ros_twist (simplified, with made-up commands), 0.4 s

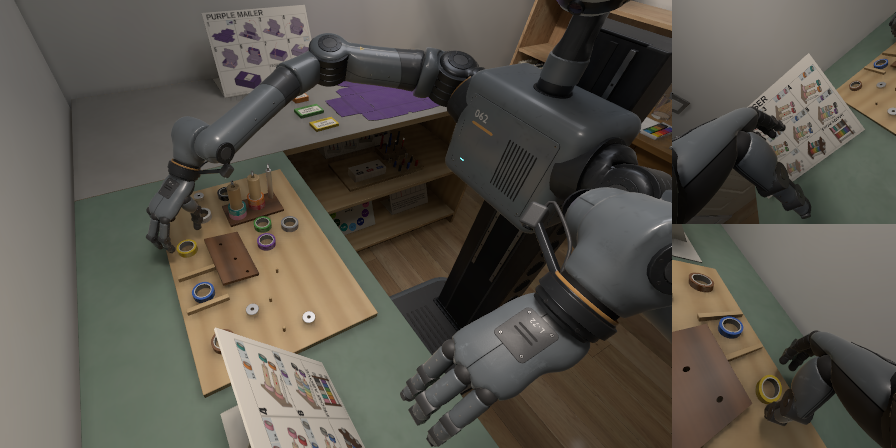R 755 -231 68, 0 0 -100, 87 49 0, 62, tips 17 7 123, 27 86 125, 6 86 125, -13 40 66. L 498 322 269, 0 0 -100, -100 0 0, 96, tips 17 13 122, 29 -106 123, 6 -107 125, -18 -107 121. Base. Camera 707 388 660, -34 -62 -71, -90 44 5

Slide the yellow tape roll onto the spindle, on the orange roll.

right_twist: {linear: {x: 0.001, y: 0.000, z: -0.075}, angular: {x: -0.02, y: -0.01, z: 0.00}}
right_gripper: {position: 0.051}
right_thumb: {thumb_x: 0.000, thumb_y: 0.015, thumb_z: 0.000}
right_index: {index_x: -0.002, index_y: -0.012, index_z: 0.000}
right_middle: {middle_x: 0.000, middle_y: -0.011, middle_z: 0.000}
right_ring: {ring_x: 0.000, ring_y: 0.000, ring_z: 0.000}
left_twist: {linear: {x: 0.000, y: 0.000, z: 0.000}, angular: {x: 0.00, y: 0.00, z: 0.00}}
left_gripper: {position: 0.096}
left_thumb: {thumb_x: 0.000, thumb_y: 0.000, thumb_z: 0.000}
left_index: {index_x: 0.000, index_y: 0.000, index_z: 0.000}
left_middle: {middle_x: 0.000, middle_y: 0.000, middle_z: 0.000}
left_ring: {ring_x: 0.000, ring_y: 0.000, ring_z: 0.000}
cmd_vel: {linear: {x: 0.000, y: 0.000}, angular: {z: 0.000}}
